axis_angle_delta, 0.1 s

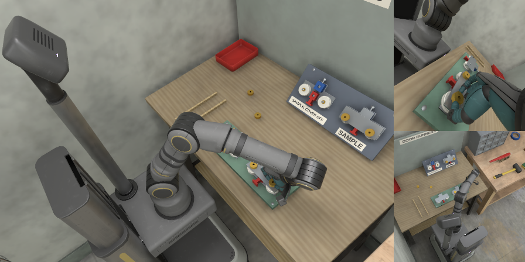R 315 -234 44, 0 0 -100, 5 100 0, 12, tips 14 22 91, 14 56 92, 5 37 62. Base. Camera -17 -550 891, 25 58 -77, 80 -57 -17

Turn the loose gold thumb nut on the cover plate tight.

position: 0.0 0.0 0.0; rotation: -0.03 0.00 -1.00 9.2; gripper: 0.0; thumb: 0.0 0.5 -0.3; index: 0.1 -0.5 -0.3; middle: 0.0 0.0 -0.1
base: 0.0 0.0 0.0
